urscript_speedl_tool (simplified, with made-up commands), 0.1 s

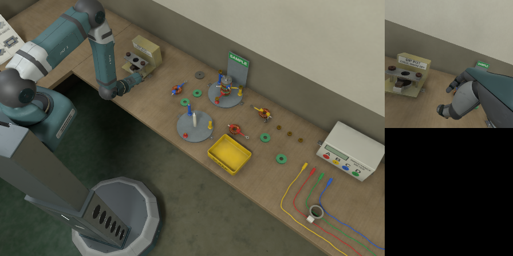R -328 1141 969, -4 88 47, 83 -23 51, 21, tips 15 21 124, 16 71 125, 6 43 74. Base. Camera 1279, -4 85 52, 100 5 0

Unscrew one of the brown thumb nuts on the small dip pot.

speedl(in_tool([0.161, 0.148, 0.115, 0.24, 0.23, 0.38]), a=5)
rq_move(184)
set_thumb([0.000, 0.000, 0.000])
set_index([0.000, 0.000, 0.000])
set_middle([0.000, 0.000, 0.000])
set_base([0.000, 0.000, 0.00])
